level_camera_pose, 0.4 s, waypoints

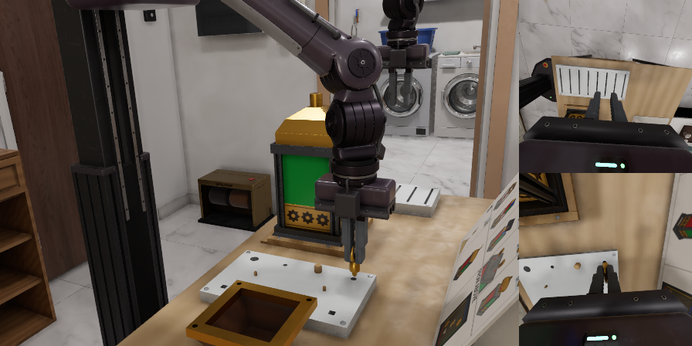R 127 339 650, 0 100 0, 88 0 -48, 6. L 310 170 1055, 0 100 0, 88 0 -47, 18. Base. Camera 376, -2 29 96, 100 6 0
R532585412500600500588500452006 L577542514500600500588500453018 B500500500

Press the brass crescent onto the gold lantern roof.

R531545413500600500588500452000 L577542514500600501588500453018
